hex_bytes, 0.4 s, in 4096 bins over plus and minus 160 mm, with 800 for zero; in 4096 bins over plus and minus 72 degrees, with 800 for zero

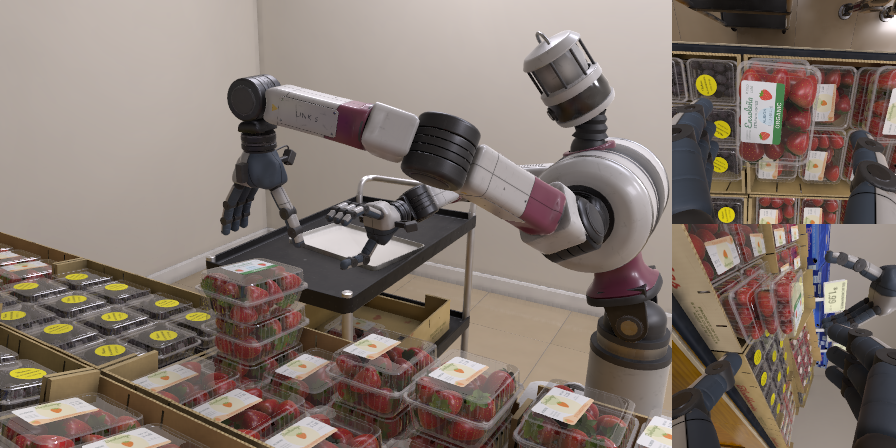R 12 416 1182, -74 15 -66, -13 -99 -7, 83, tips 0 -51 145, 23 49 147, 0 49 147, -23 49 147. L -130 340 1028, 1 100 3, 81 1 -58, 126, tips 0 76 145, 23 -74 147, 0 -74 147, -23 -74 147. Camera 1436, 0 30 95, 100 1 0

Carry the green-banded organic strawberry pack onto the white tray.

7FA8028C67FF7F980034B8007967FD8008778008008778008008778007467B494E7F9876811000800800800800800800800800800800800800
